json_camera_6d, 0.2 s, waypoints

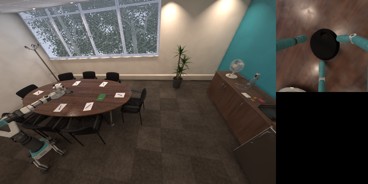R -1653 -2 2248, 15 33 93, -8 94 -32, 73, tips 0 -43 200, 37 22 200, -37 21 199. Base. Camera 1298, -9 -77 -63
{"arm": {"position": [-1.653, -0.002, 2.248], "rotation": [0.984, 0.028, -0.173, -0.084, 0.943, -0.322], "gripper": 0.073, "thumb": [0.000, -0.043, 0.200], "index": [0.037, 0.022, 0.200], "middle": [-0.037, 0.021, 0.199]}, "base": [0.000, 0.000, 0.000]}

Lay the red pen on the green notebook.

{"arm": {"position": [-1.653, -0.004, 2.247], "rotation": [0.984, 0.028, -0.173, -0.084, 0.943, -0.322], "gripper": 0.083, "thumb": [0.000, -0.049, 0.199], "index": [0.042, 0.025, 0.200], "middle": [-0.042, 0.024, 0.199]}, "base": [0.000, 0.000, 0.000]}
